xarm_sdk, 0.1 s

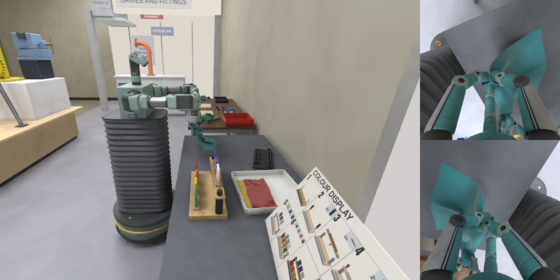R 428 -79 103, 0 0 -100, -99 14 0, 10, tips 0 -7 142, -18 -10 133, -8 7 142. L 430 77 105, 0 0 -100, 98 22 0, 3, tips 0 10 146, 6 -5 144, -10 -5 144. Base. Camera 481 -1482 617, 4 93 -37, 100 -4 1
right.set_servo_cartesian([427.7, -78.7, 102.7, 180.0, 0.0, -98.0])
right.set_gripper_position(58)
right.move_thumb(0.0, -7.1, 142.1)
right.move_index(-18.4, -10.3, 133.1)
right.move_middle(-7.5, 7.3, 141.5)
left.set_servo_cartesian([430.1, 76.6, 105.0, 180.0, 0.1, 102.6])
left.set_gripper_position(19)
left.move_thumb(0.0, 9.7, 145.5)
left.move_index(6.5, -5.0, 144.2)
left.move_middle(-9.5, -5.3, 144.0)
base.move(0.0, 0.0, 0.0)

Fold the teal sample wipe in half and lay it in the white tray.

right.set_servo_cartesian([443.9, -78.7, 131.4, 179.9, 0.0, -97.4])
right.set_gripper_position(0)
right.move_thumb(0.0, -1.6, 139.1)
right.move_index(-18.5, -10.6, 132.4)
right.move_middle(0.3, -0.7, 135.5)
left.set_servo_cartesian([445.3, 76.6, 133.7, 180.0, 0.1, 102.9])
left.set_gripper_position(0)
left.move_thumb(0.0, -1.0, 139.4)
left.move_index(-5.0, 2.8, 136.7)
left.move_middle(1.3, 0.9, 137.0)
base.move(0.1, -0.1, 0.0)
